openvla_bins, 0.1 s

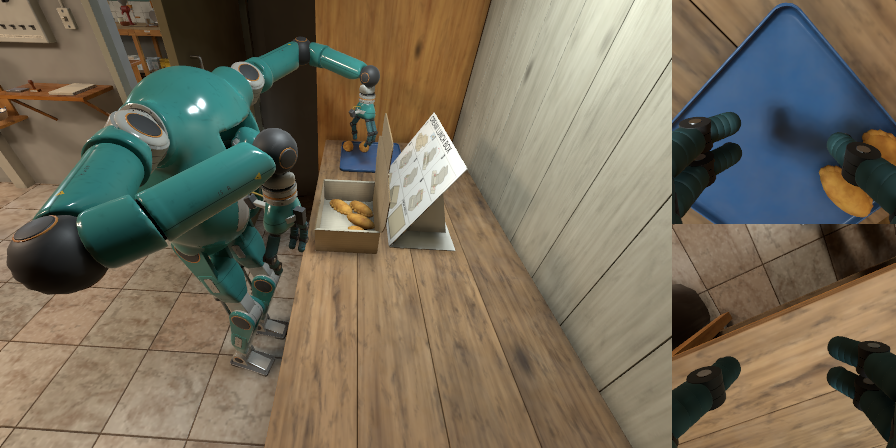R -100 67 626, -1 78 63, 39 -57 72, 58, tips 0 -38 145, 12 37 147, -12 37 147. L 103 -343 1215, -7 78 62, -64 -51 58, 58, tips 0 38 145, 12 -37 147, -12 -37 147. Base. Camera 599, 2 -78 -62

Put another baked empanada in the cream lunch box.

128 128 128 128 128 128 119 128 128 128 128 128 128 128 128 128 133 117 146 130 107 109 117 128 128 128 128 128 128 128 128 128 128 128 128
